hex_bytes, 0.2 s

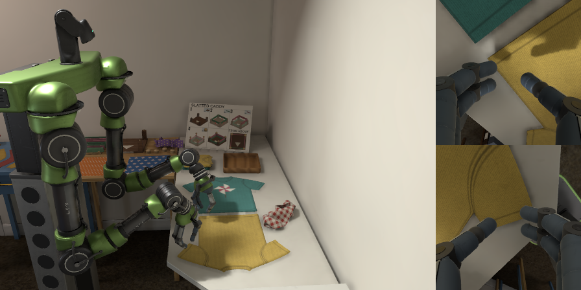R -118 849 1114, 0 100 0, -71 0 -71, 27, tips 0 -23 145, 12 22 146, -12 22 146. L -65 851 1344, 0 100 0, 80 1 -60, 27, tips 0 23 146, 12 -21 147, -12 -21 147. Base. Camera 914, 0 38 92, 100 0 0

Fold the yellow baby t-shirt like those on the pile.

7F67F38C1800800800C7A80080080080080080080080080080F7EB8B97EA80981CC80800800800800800800800800800800800800
